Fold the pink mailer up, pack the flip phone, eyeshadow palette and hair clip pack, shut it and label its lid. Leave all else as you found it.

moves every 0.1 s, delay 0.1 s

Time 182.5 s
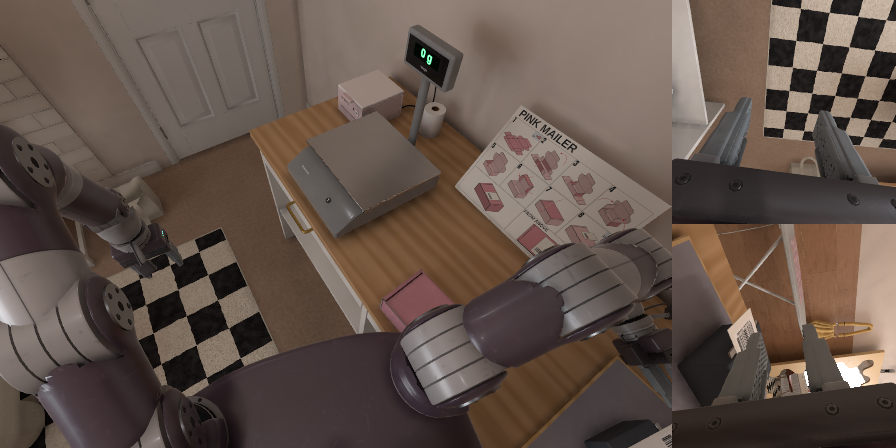C556 R658671262534517407506401484036e596604300 L396671335500600501410500457060e409557300

hold
hold
R498499498
hold
R498504498
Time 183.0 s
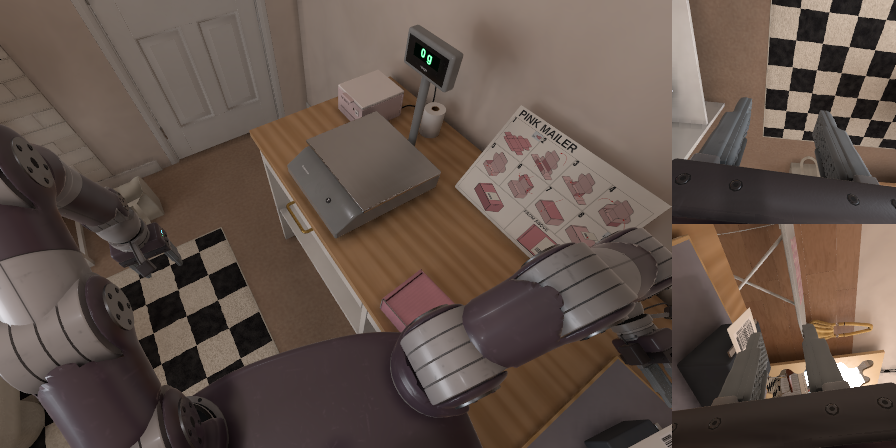C556 R658671262534517407506401484036e596604300 L396671335500600501410500457060e408557300

R499513498
R500523497
R500531495
R502529488501500499500
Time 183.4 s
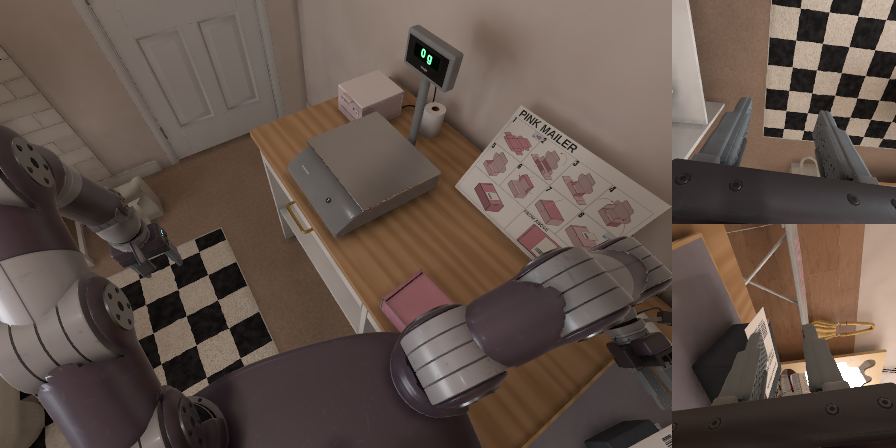C556 R659679262533517407506401484036e597610300 L396671335500600501410500457060e409557300

R506517478
R507508471
R508505470
R507504472
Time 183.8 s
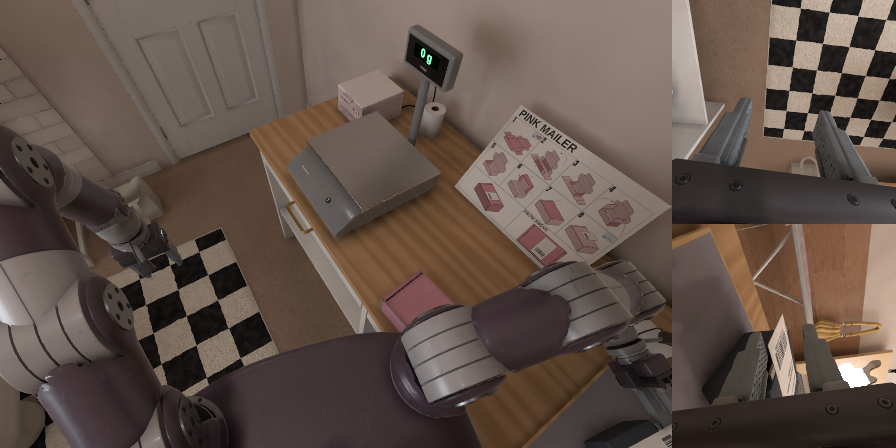C556 R662686252533517407505402483036e599619295 L395671335500600501410500457060e408557300

R505503478
R502502485
hold
R497498498500500500500
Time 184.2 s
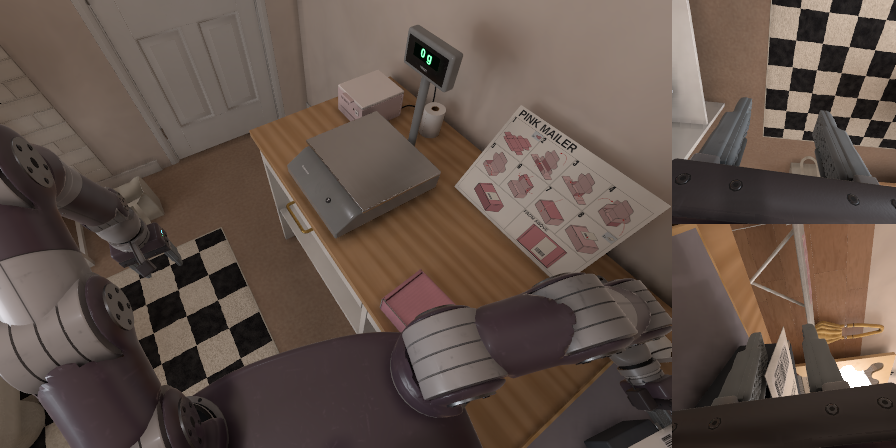C556 R665688244533517407505402484036e600622289 L396671336500600501410500457060e408557300

hold
hold
R498499499500500500464 L498501499500500500460
L499501499500500500460
R497498499 L499501500500500500460
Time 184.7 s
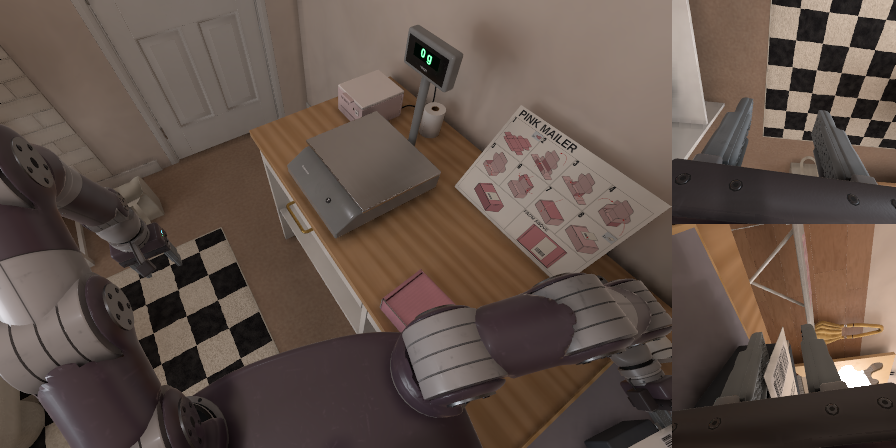C556 R665688244533517407506401484019e600622288 L395671335500600501410500457043e408557300

L498501500500500500480
hold
hold
R500496500
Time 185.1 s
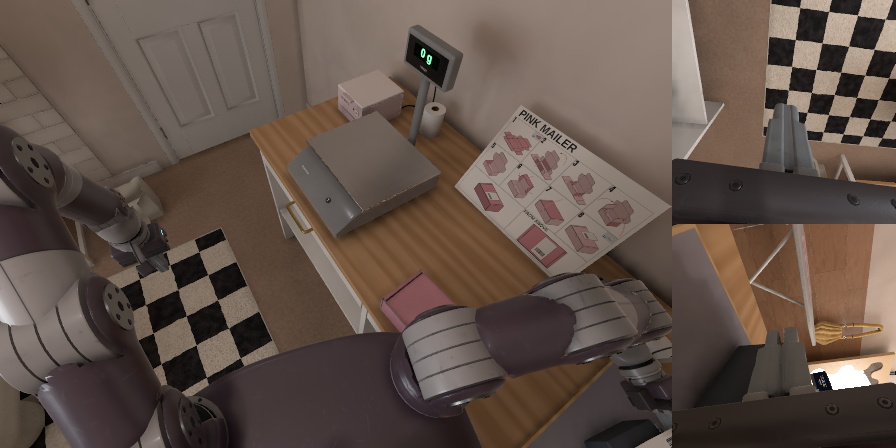C556 R665688244533517407505401484004e600621288 L395670336499600501410500457000e409557300

R506490502
R511479504
R513467506
R510465511500496500500
